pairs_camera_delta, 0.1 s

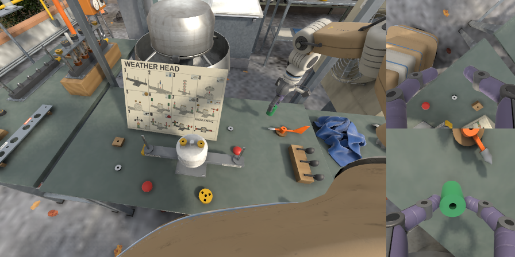R 366 -99 706, 0 59 81, -74 54 -40, 26, tips 0 -19 145, 0 23 146. L -495 154 300, 0 59 81, -67 -60 44, 33, tips 0 25 146, 0 -24 146. Base. Camera 599, 0 -59 -81

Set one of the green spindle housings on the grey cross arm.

R: position x=-45 y=-3 z=-43 rotation rx=-0.4 ry=-0.1 rz=+0.0 grip=-15 thumb thumb_x=+0 thumb_y=+20 thumb_z=-8 index index_x=+0 index_y=-31 index_z=-13 | L: position x=+0 y=+0 z=+0 rotation rx=+0.0 ry=+0.0 rz=+0.0 grip=+1 | base forward=+0 left=+0 turn_left=+0.0
